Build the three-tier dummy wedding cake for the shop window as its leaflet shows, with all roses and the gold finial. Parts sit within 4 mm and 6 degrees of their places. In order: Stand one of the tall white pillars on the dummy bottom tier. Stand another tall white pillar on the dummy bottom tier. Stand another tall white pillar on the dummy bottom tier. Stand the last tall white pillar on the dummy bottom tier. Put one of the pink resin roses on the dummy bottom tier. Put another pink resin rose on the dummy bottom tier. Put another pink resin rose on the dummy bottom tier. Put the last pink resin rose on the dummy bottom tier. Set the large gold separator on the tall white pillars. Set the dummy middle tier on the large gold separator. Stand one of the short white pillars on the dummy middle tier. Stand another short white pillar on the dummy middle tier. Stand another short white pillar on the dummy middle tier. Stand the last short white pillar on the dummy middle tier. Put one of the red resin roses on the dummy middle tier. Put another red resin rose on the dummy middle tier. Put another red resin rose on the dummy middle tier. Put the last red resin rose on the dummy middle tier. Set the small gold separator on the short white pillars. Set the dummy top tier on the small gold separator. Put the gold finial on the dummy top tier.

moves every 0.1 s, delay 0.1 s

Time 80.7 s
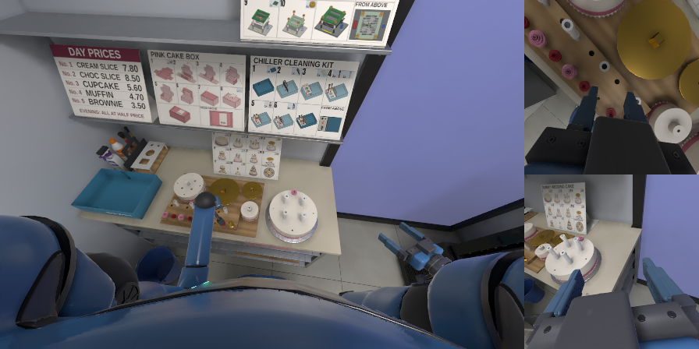C555 R621664300464540584592499540094e564654240 L436705338483594529586499552043e449654242

L464508490500484501500
L470518493500490501500
L476526494
L486524496
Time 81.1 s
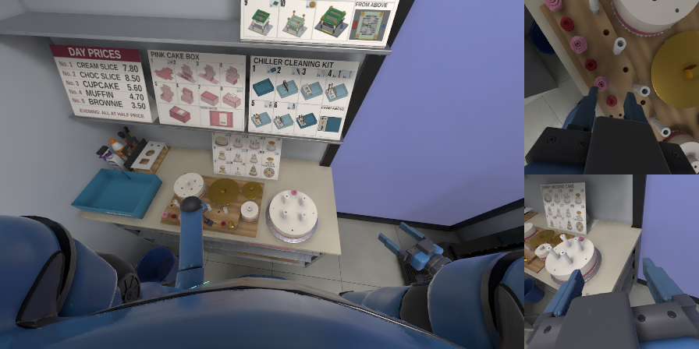C555 R621664300464541584592499540094e564654240 L420710334477594525573499568043e450654241

L495517499
L499508500
hold
hold
